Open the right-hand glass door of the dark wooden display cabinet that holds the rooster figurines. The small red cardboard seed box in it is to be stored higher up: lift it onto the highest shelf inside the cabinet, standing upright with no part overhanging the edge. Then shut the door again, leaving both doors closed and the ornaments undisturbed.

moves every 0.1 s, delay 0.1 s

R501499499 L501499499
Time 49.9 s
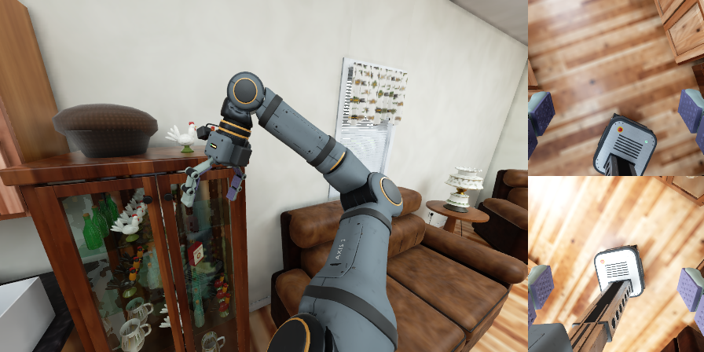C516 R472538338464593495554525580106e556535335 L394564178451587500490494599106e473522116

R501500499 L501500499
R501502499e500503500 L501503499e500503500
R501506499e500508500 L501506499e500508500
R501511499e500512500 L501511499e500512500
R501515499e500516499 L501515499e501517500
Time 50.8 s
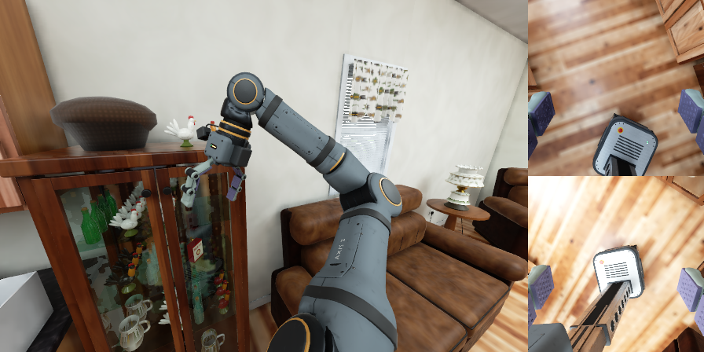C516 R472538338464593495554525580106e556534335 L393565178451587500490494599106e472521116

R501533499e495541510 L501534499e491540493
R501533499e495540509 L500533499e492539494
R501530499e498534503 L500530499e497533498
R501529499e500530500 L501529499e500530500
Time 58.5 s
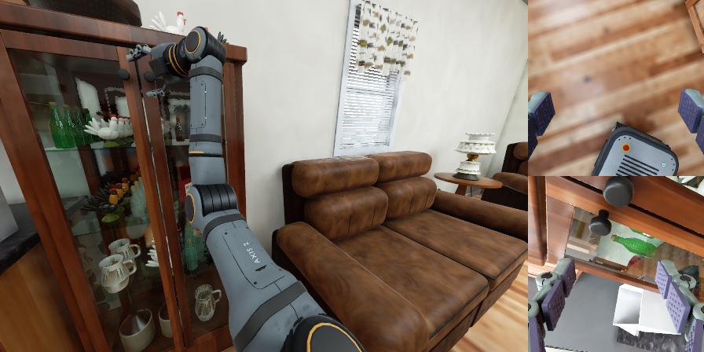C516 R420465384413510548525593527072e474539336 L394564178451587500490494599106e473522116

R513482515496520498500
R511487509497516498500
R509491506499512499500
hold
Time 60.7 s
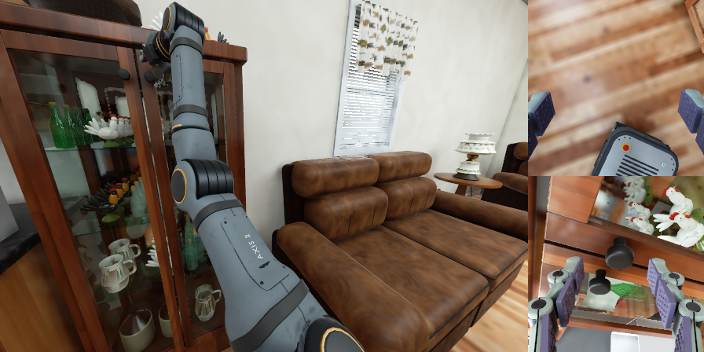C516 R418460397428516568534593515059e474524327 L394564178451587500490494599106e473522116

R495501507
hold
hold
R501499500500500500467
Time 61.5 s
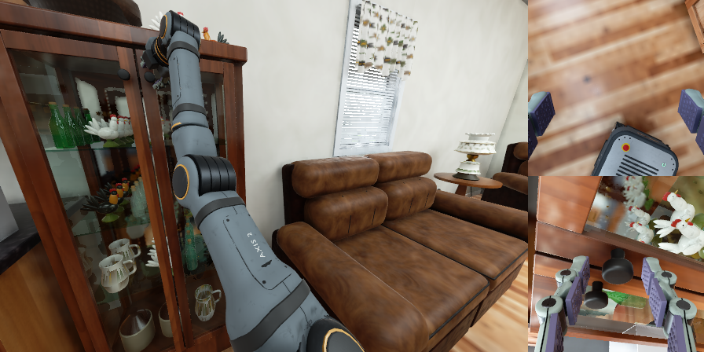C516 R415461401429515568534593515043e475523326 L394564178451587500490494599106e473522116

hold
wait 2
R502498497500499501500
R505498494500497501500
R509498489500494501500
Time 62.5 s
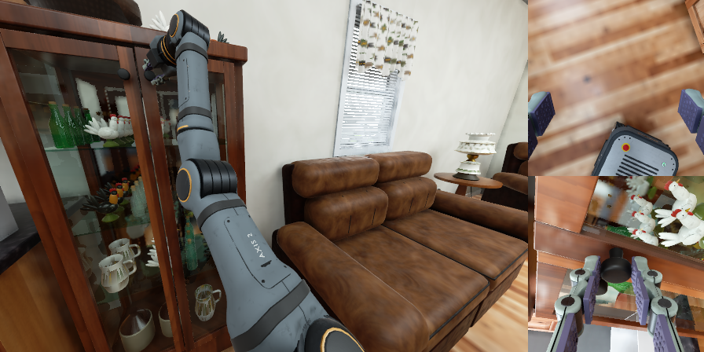C516 R419461397423516562533593517028e475525328 L394564178452587500490494599106e474522115

R541498457502478500500
R546498457502479501500
R551498458503480502500
R554498461503482503500
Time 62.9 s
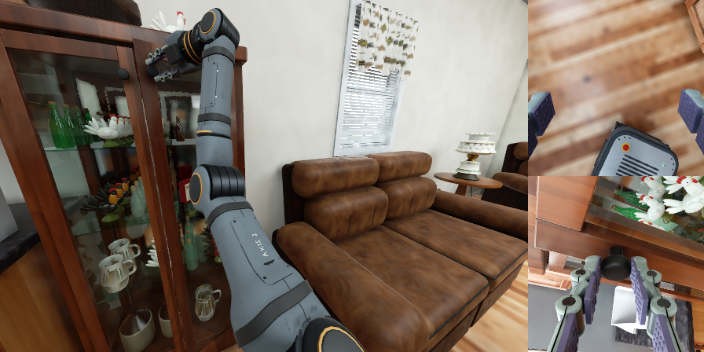C516 R431461384410515542527593525027e480530335 L394564178452587500490494599106e473522115

R556498465503483504500
R559499469503485504500
R561499473503487505500
R562499477503489506500
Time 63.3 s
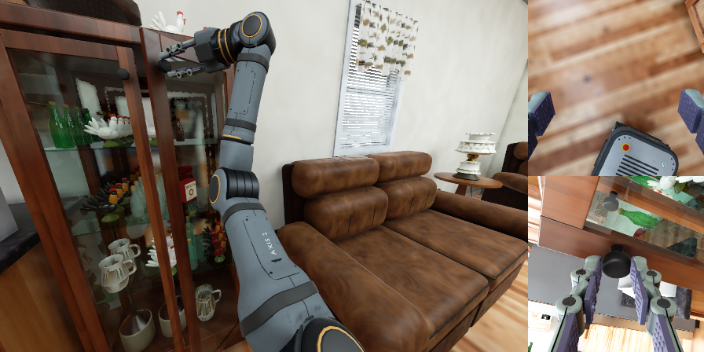C516 R446461374404511528520593531027e486532340 L394564178452587500490494599106e473522115

R563500482503490507500
R564501487503491507500
R551500492502493506500
R533500495
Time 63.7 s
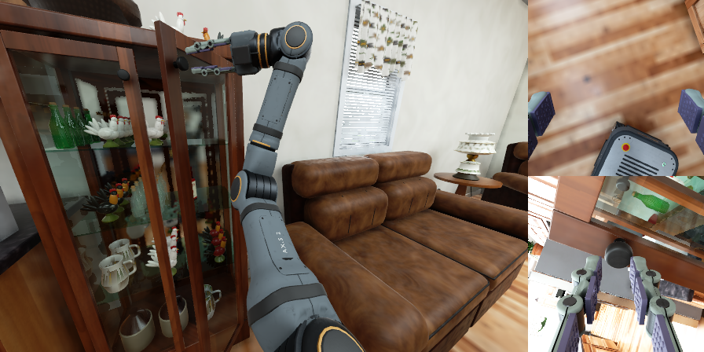C516 R464461369402504518510593536026e497536346 L394564178452587500490494599106e473522116

R515499497
hold
hold
hold
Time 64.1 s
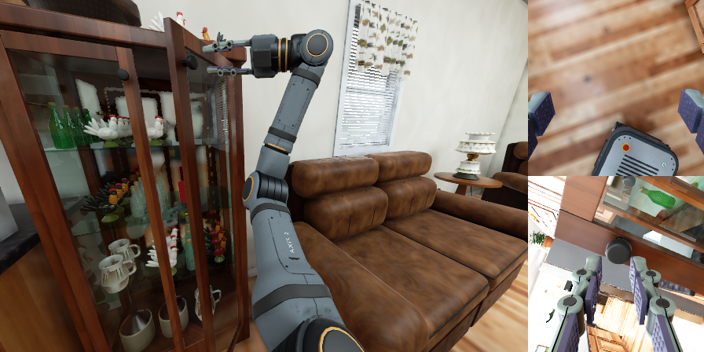C516 R472462368401500514505593537026e501537347 L394564178452587500490494599106e473521116

hold
hold
R501499499500500500524
hold
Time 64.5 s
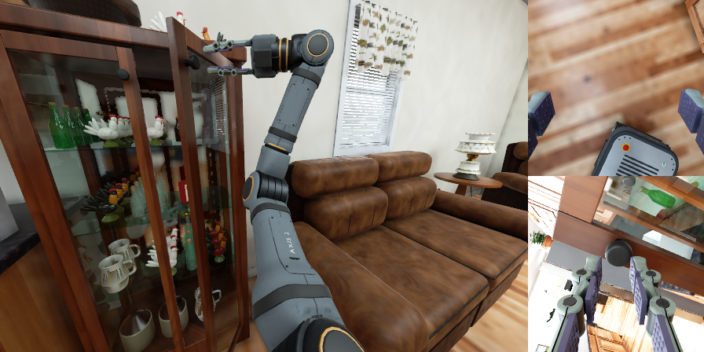C516 R472462368401500514505593537026e502537347 L394564178451587500490494599106e473522116

hold
hold
hold
hold
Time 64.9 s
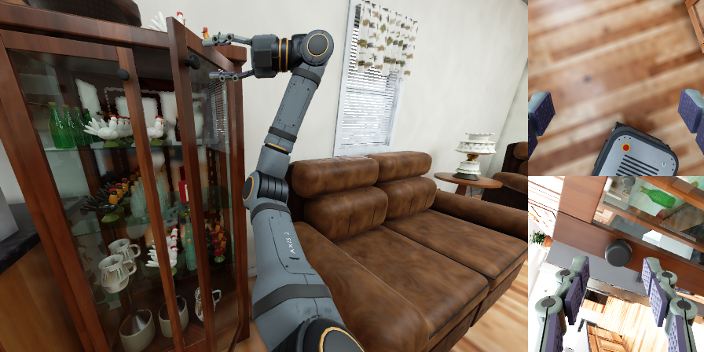C516 R472462368401500514505593537050e502536347 L394564178451587500490494599106e473522116

R498499499501501500500
R494499499503501499500
R488500500506503498500
R480500501509505497500
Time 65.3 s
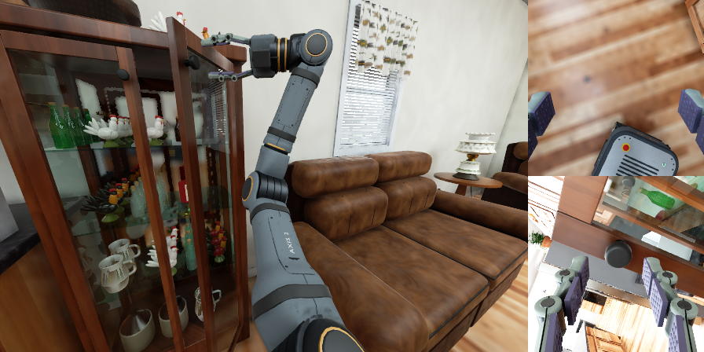C516 R471462368401501515506592539050e501537347 L394564178451587500490494599106e473522116

R475501502512506496500
R473501502513506496500
R476501501512506496500
R482501501509505497500
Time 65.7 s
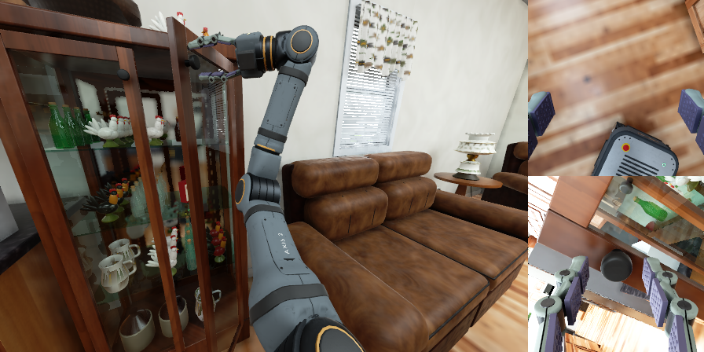C516 R463462369402502520512587549050e497537347 L394564178451587500490494599106e473522116

R489500500506503498500
hold
R499499499
hold
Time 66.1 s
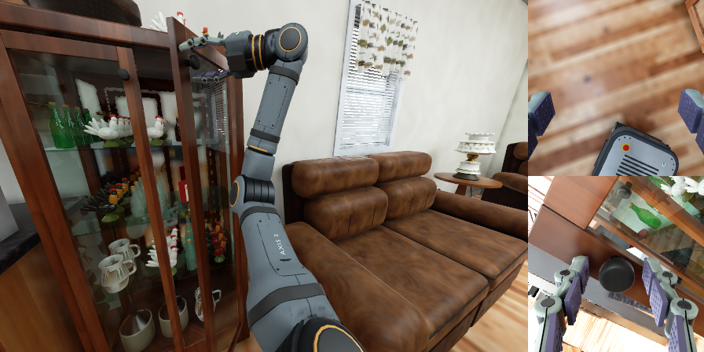C516 R460463369403503524516583554050e494538346 L394564178451587500490494599106e473522116

R501499499500500500473
hold
hold
hold
hold
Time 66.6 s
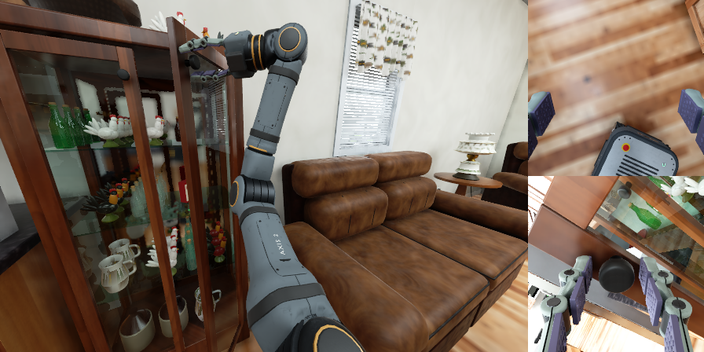C516 R459463369403503524516583554039e494538346 L394564178451587500490494599106e473522116

hold
hold
R501499499500500501494
hold
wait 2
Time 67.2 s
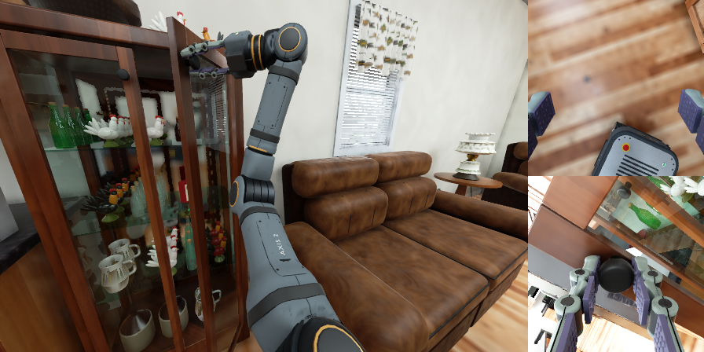C516 R459463369403503524516583554029e494538346 L394564178451587500490494599106e473522116

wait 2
R504499498500499500500
R508499498500498501500
R516499497500495501500
R524499496501493502500
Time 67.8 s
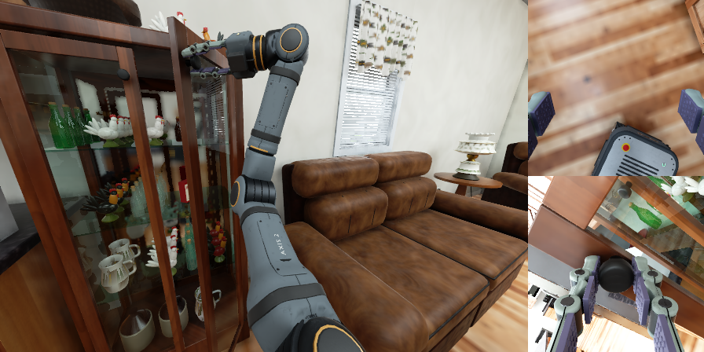C516 R460463369403503523515583554029e495538346 L394564178452587500490494599106e473522116

R535499496501490503500
R545499496501489504500
R552499498501488506500
R557499501501489507500
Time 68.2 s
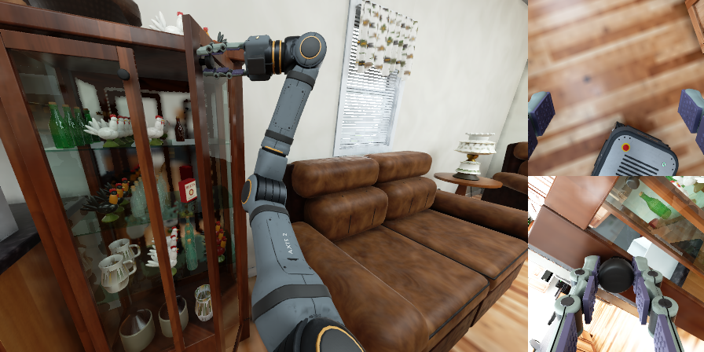C516 R470463368401500512507583556029e501538348 L394564178452587500490494599106e473522116

R558500504500490509500
R557500507500491509500
R553500509499493510500
R548500511498495509500
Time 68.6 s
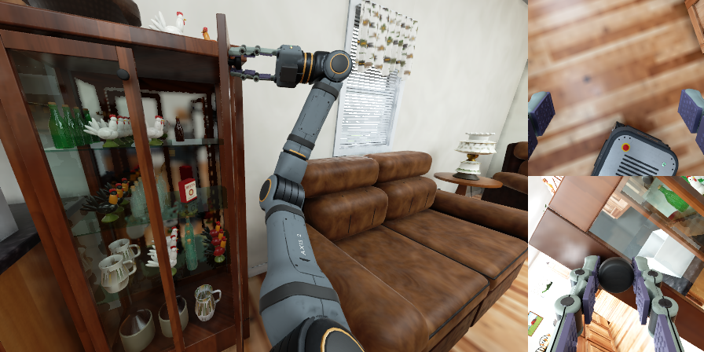C516 R487463369400491501493583556029e512540350 L394564178452587500490494599106e473522116

R540500510498497508500
R533500509498498507500
R524500506499499505500
R517500503499499504500
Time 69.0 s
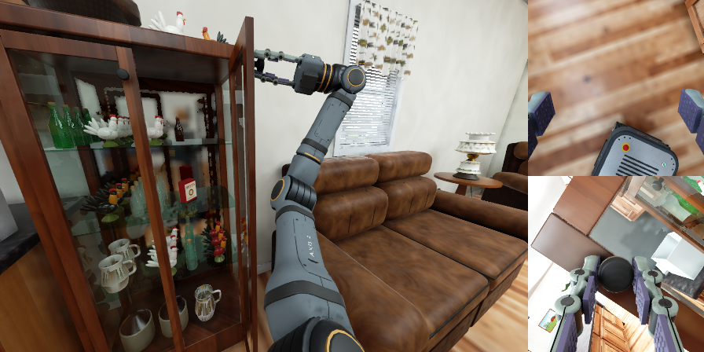C516 R499463373402482497483583553029e519541350 L394564178452587500490494599106e473522116

R511500501
hold
hold
hold
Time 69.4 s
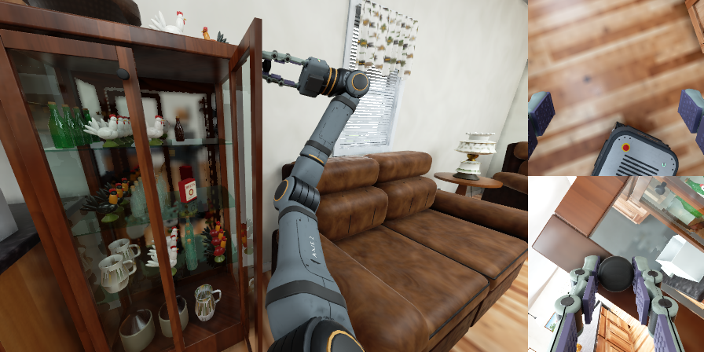C516 R503463375402479496480583552029e521541350 L394564178452587500490494599106e473522116

hold
R502500497500500499525
hold
hold
hold
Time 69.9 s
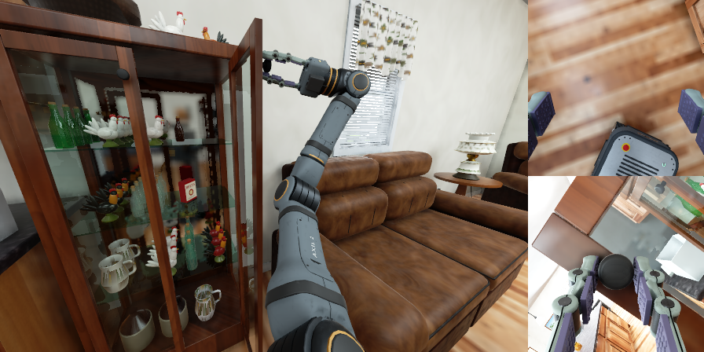C516 R503463374402479496480583552036e521541350 L394564178451587500490494599106e473522116

hold
R499499499
R503499498
R509500498
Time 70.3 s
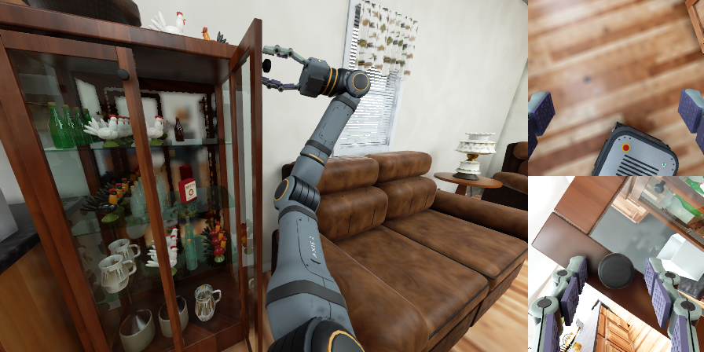C516 R503463374402479496480583552054e521541350 L394564178451587500490494599106e473522116

R514500499501501500500
R518499502502503501500
R517494506504508502500
R513486511506514502500
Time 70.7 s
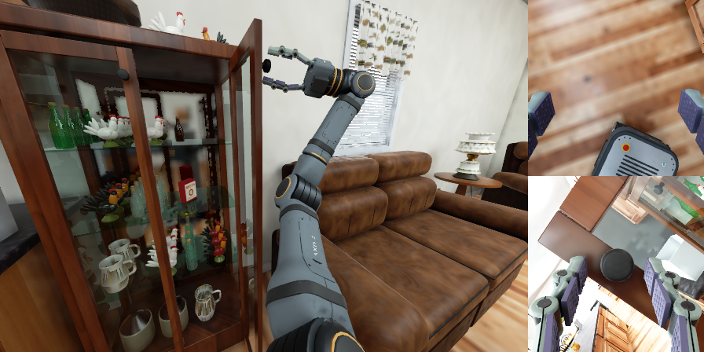C516 R506463375402479497481582553054e521540350 L394564178451587500490494599106e473521116

R507478516509519502500
R502471519510524502500
R499467519510526500500
R497464517509527498500
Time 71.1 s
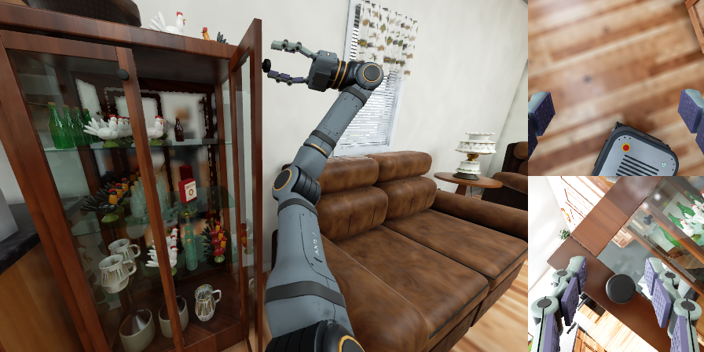C516 R508458380404477514490577563054e520535348 L394564178451587500490494599106e473521116

R496464513506526495500
R493464507503524492500
R490465502500523490500
R487465498497523489500
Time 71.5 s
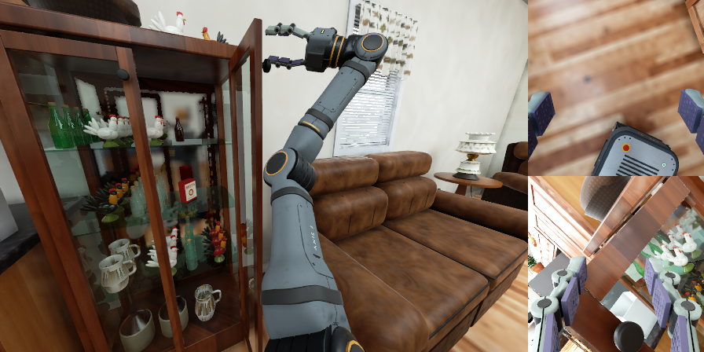C516 R507447385409480536511573568054e515524342 L394564178451587500490494599106e473521116

R483465496496524489500
R480464495496525488500
R477465494496527487497
R474466492497528486500
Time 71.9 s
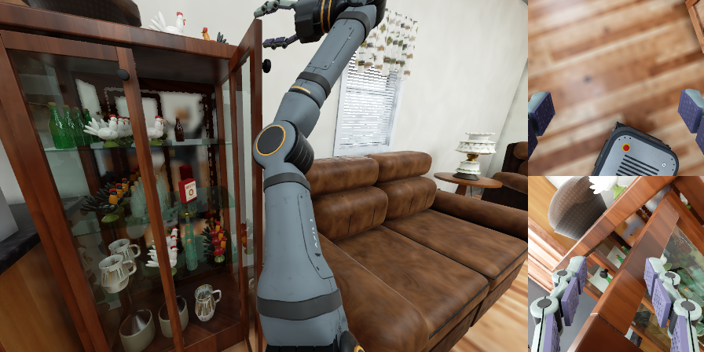C516 R501437385418493557535572559054e510510331 L394564178451587500490494599106e473521116

R471469491499528485500
R467474491501527483500
R463481493503526481500
R459489495504525480500
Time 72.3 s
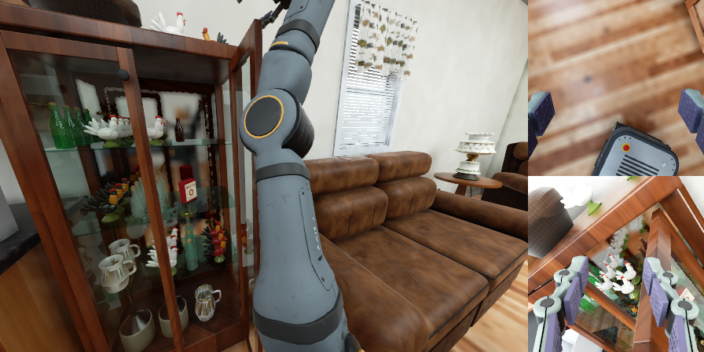C516 R492428383437506578561565544051e506500318 L394564178451587500490494599106e473521116

R455498499505523478496
R451508504504521477500
R448518510502519475497
R447530516500518475500
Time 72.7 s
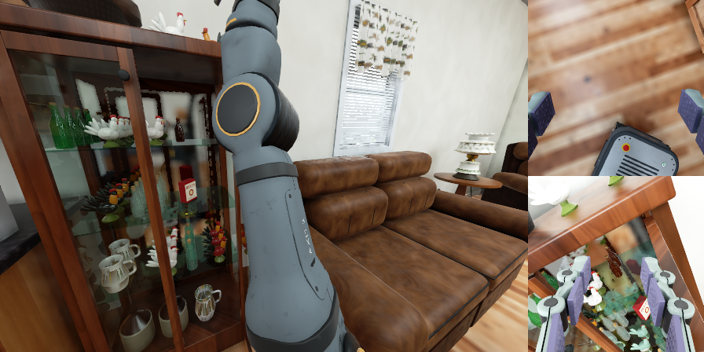C516 R478428383460515590583547529046e499497310 L394564178451587500490494599106e473521116

R446540522499517476497
R446550526498516478500
R446558530497515481497
R448563532497513484500
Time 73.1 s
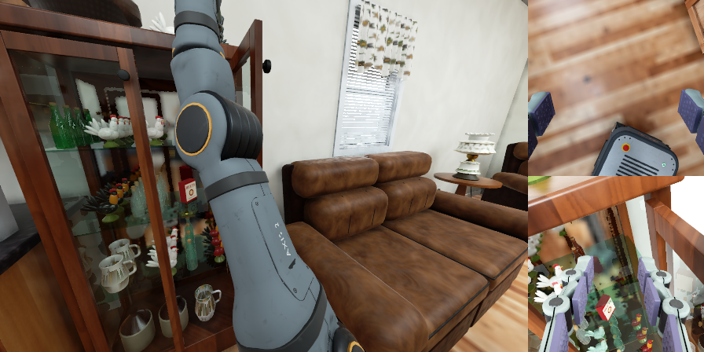C516 R461440389481523596596524513040e487502310 L394564178451587500490494599106e473522116

R452567532498510487496
R456570532498508490500
R460573530499505493500
R463575529499502494500
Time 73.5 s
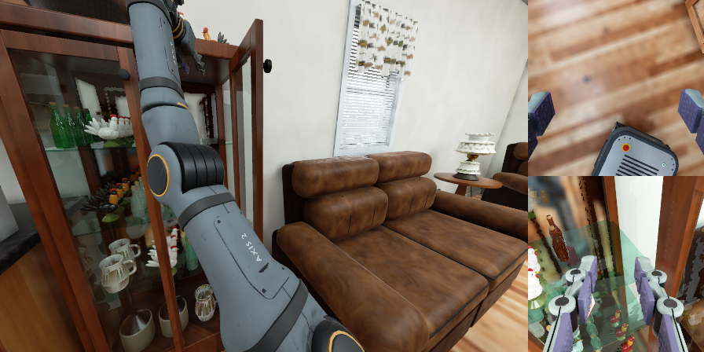C516 R446461399495527596599511502035e471516317 L394564178451587500490494599106e473522116

R465577526500500495500
R468579524500497496500
R471581522500495496500
R473583520500493496500
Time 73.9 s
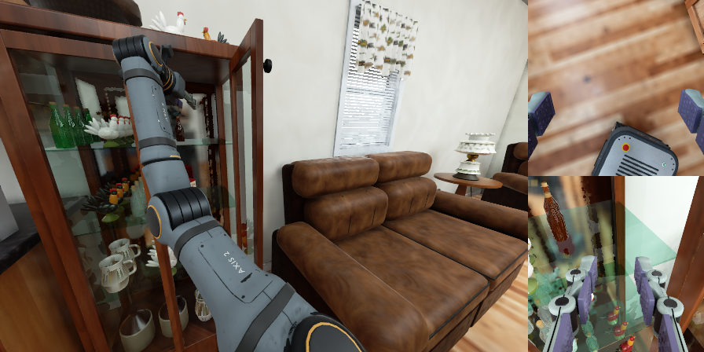C516 R435484407496527596600506502035e462538325 L394564178452587500490494599106e473522116

R475584519500491495500
R476584519499490495500
R477581522499489495500
R477577526499489496500
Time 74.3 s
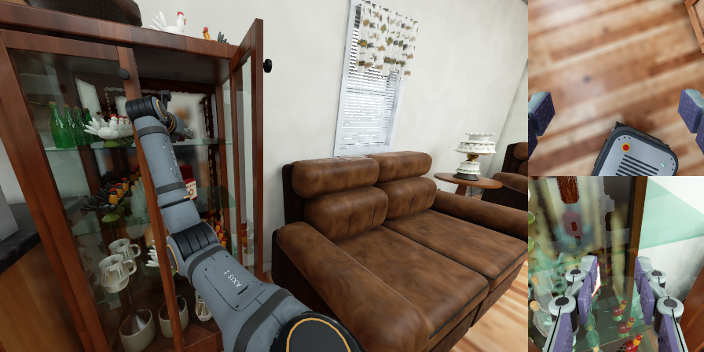C516 R427510413489527596599501511035e463562332 L394564178452587500490494599106e473522116

R477573534500488498500
R475569542501486499500
R475566548502485501500
R475565552504484502500
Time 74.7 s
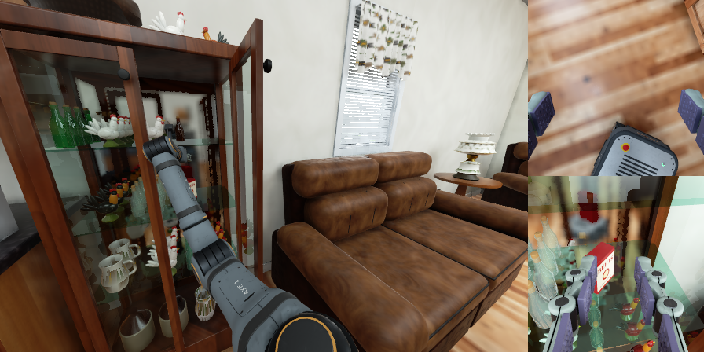C516 R419533424478527594597498524035e472578338 L394564178452587500490494599106e473522116

R478563551505484503500
R481560548507484504500
R485553542508485506500
R488546535509486506500
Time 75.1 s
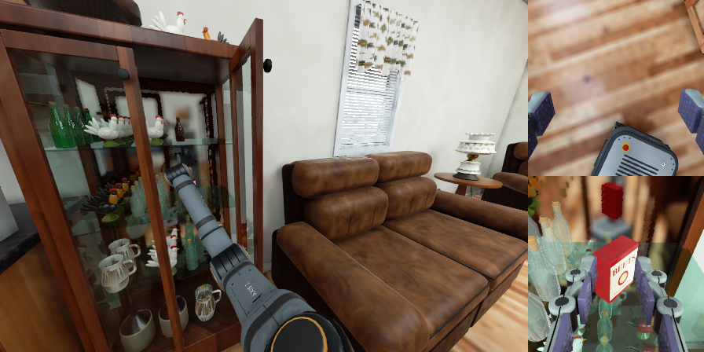C516 R411552440462521590592498539035e481585342 L394564178451587500490494599106e473522115

R492537527510488506500
R494529520509491506500
R497521514508493505500
R499514509506495504500
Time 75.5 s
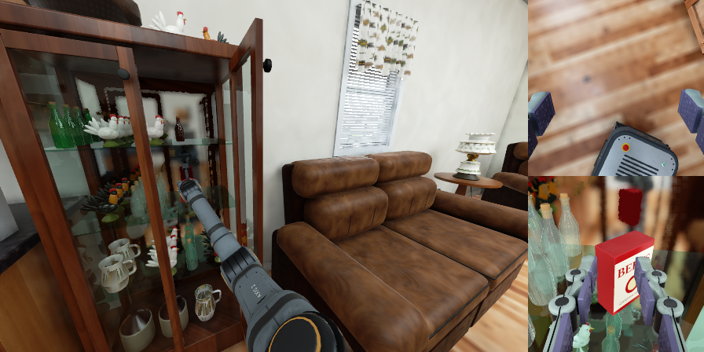C516 R408564448451510586587500550035e487588343 L394564178451587500490494599106e473522115

R500508504
hold
R500500500
hold
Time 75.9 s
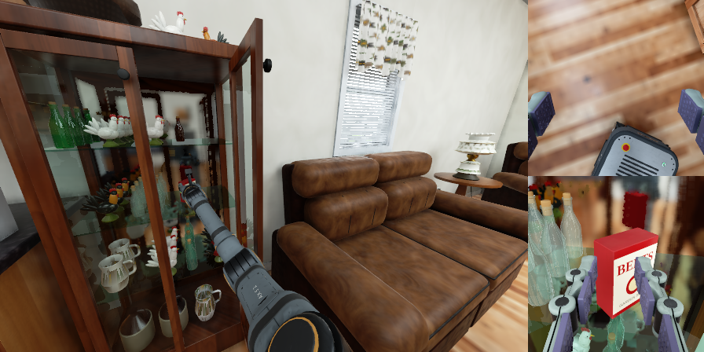C516 R408568450447506585585500553035e489590344 L394564178451587500490494599106e473522116

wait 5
R501498498
hold
hold
hold
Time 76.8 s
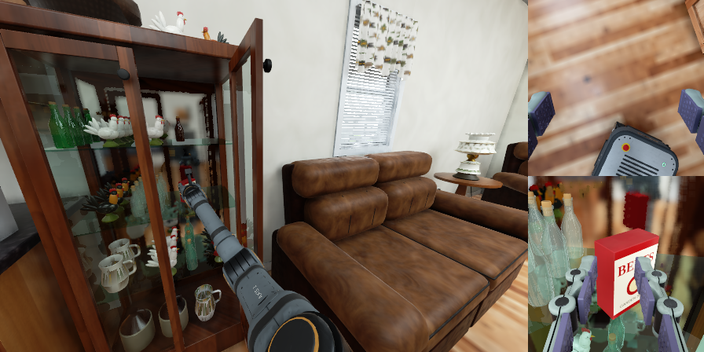C516 R408567450447506585585500553035e488590344 L394564178451587500490494599106e473522116

R500499501501500501500
R499500505
R497501509
R497502512501500501500
R496501513502501501500
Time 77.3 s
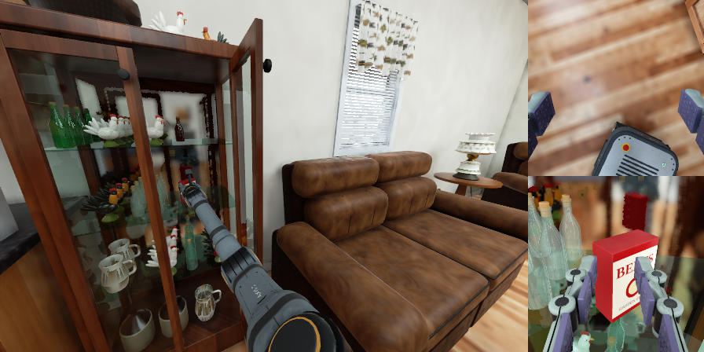C516 R407568452447505585585500553035e487589343 L394564178451587500490494599106e473522116

R497501512
R497500511502501501500
R498500508
R498499506
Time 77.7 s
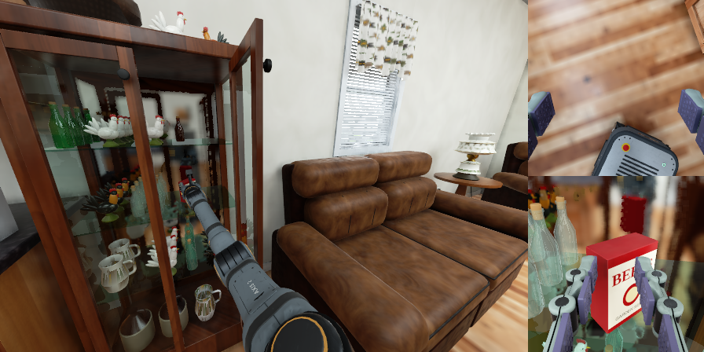C516 R406569456448502585585500552035e483584343 L394564178451587500490494599106e473522116

R499498504
R501497503
R502496503
R502495503
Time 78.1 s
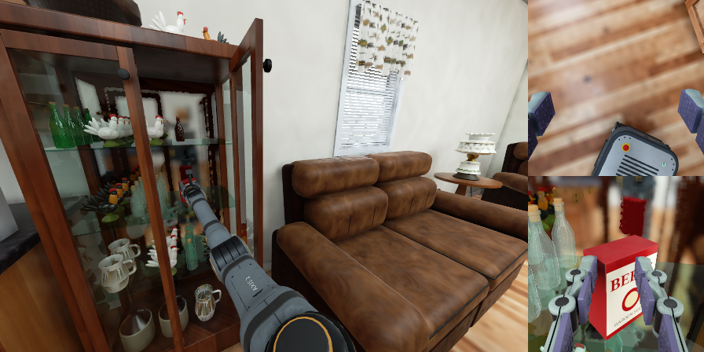C516 R405568458448502585585500552035e480579343 L394564178451587500490494599106e473522116

R502495502
R502495502500501500500
R502495502
R502495502
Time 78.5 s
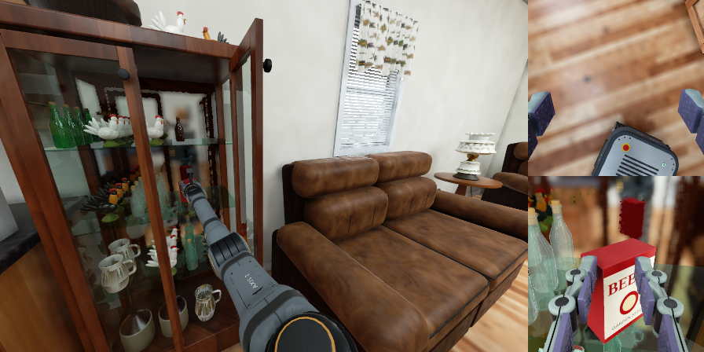C516 R406568459448502586586500552035e480577343 L394564178451587500490494599106e473522116

R502495501501501501500
R502496500
hold
R502497499500500500500
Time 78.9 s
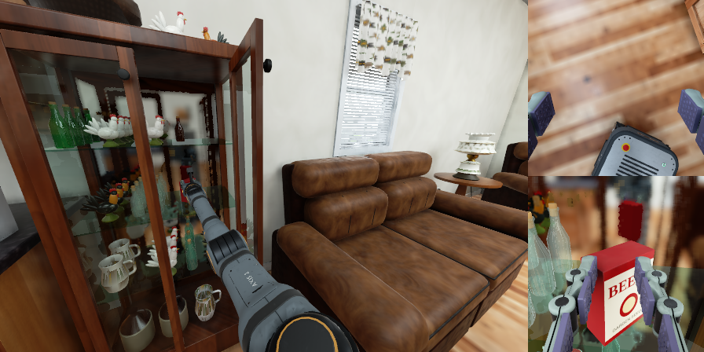C516 R406567460449501586586500551035e479575343 L394564178451587500490494599106e473522116

hold
hold
hold
R501499499
hold
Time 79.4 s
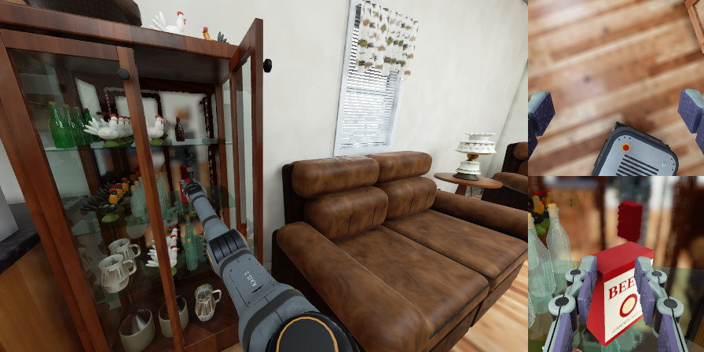C516 R406566460449502586586500551035e479575343 L394564178451587500490494599106e473522116

hold
hold
R502499498
R503498498
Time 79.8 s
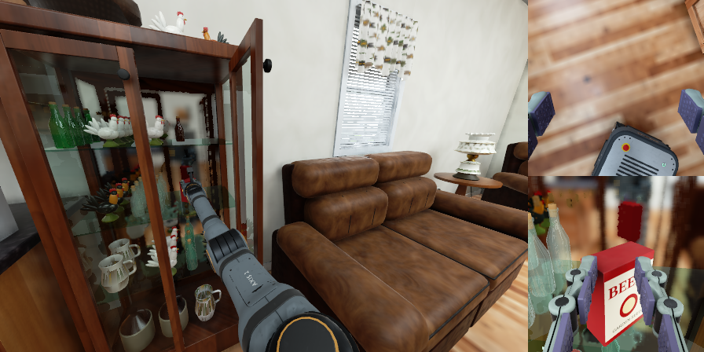C516 R406567460449501586586500551035e479574343 L394564178451587500490494599106e473522116

R505498498
R506498499
R507498499
R507499499500501500500
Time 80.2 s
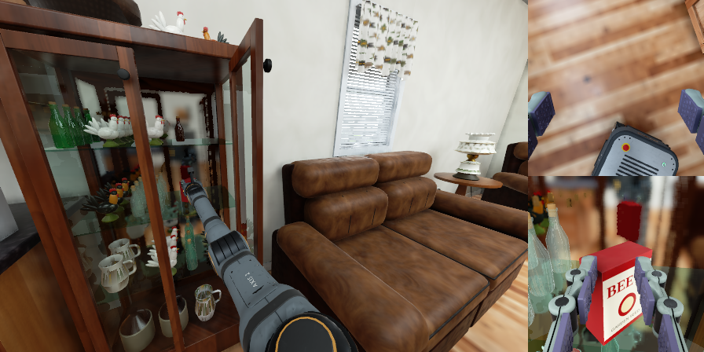C516 R407567460449502586586500551035e480576343 L394564178451587500490494599106e473522116

R506498499
hold
hold
hold
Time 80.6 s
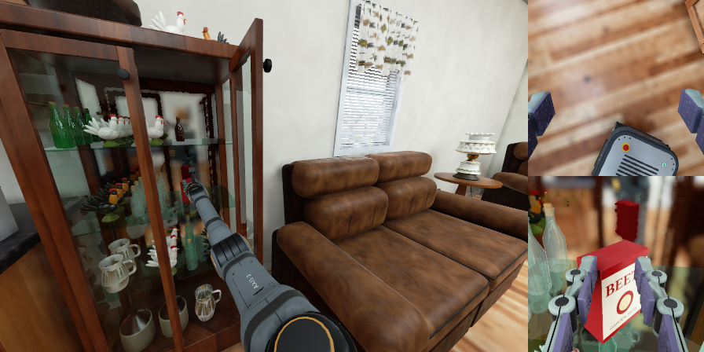C516 R408567460450502586586500550035e481578344 L394564178451587500490494599106e473522116

hold
hold
hold
R502498499
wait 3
R500498498
R498498498
R496498498500499500500
